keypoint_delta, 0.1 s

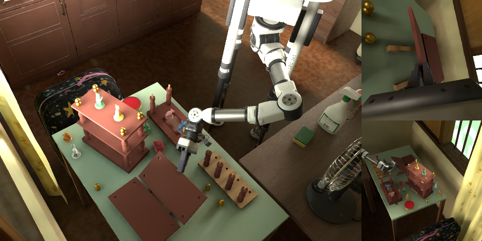R 64 1167 661, -27 53 -80, -43 -81 -39, 9. Base. Camera 1276, 4 79 61, 100 -5 0

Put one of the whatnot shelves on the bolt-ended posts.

R500493500496493496504507503
